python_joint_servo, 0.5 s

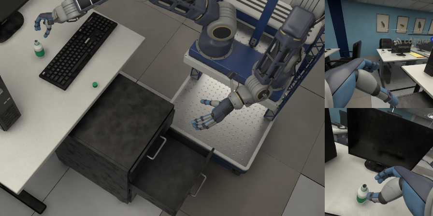R joints 62 59 -3 72 133 -3 -83, 546 -794 875, 50 -12 -86, -22 -98 1, 37, tips 13 15 105, 20 64 106, 5 64 105, -9 34 55. L joints -9 7 -6 145 -42 -44 80, 608 -14 1059, 23 -77 -60, -97 -19 -13, 81, tips 13 10 103, 18 -89 104, 3 -89 105, -11 -90 102. Torso joints 519. Camera 1246 120 2233, -44 -19 -88, -52 85 8
right.servo_j([1.080, 1.030, -0.049, 1.259, 2.319, -0.056, -1.448])
right.gripper.move(0.037)
right.move_thumb(0.013, 0.015, 0.105)
right.move_index(0.020, 0.064, 0.106)
right.move_middle(0.005, 0.064, 0.105)
right.move_ring(-0.009, 0.034, 0.055)
left.servo_j([-0.159, 0.117, -0.101, 2.537, -0.725, -0.769, 1.397])
left.gripper.move(0.081)
left.move_thumb(0.013, 0.010, 0.103)
left.move_index(0.018, -0.089, 0.104)
left.move_middle(0.003, -0.089, 0.105)
left.move_ring(-0.011, -0.090, 0.102)
torso.move(0.519)

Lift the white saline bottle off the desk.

right.servo_j([1.080, 1.189, -0.010, 1.066, 2.294, -0.106, -1.435])
right.move_index(0.020, 0.065, 0.106)
right.move_ring(-0.009, 0.034, 0.056)
